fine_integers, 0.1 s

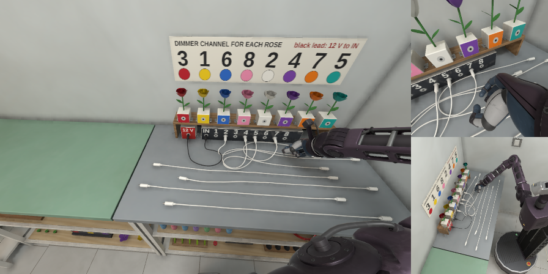R 383 -465 96, 48 49 -72, 34 -87 -36, 9, tips 14 24 90, 14 55 92, 6 36 62, -8 33 55, -18 33 50. Base. Camera 126 -36 543, 67 -29 -68, -39 -92 0
38269,-46523,9606,-25326,-3039,-7965,930,1420,2397,9022,1443,5526,9162,561,3648,6177,-813,3347,5522,-1796,3269,4994,0,0,0

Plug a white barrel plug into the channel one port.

38278,-46528,9624,-25329,-3048,-7970,972,1423,2390,9023,1411,5491,9168,561,3704,6130,-816,3339,5522,-1799,3237,4977,-2355,-4669,-11
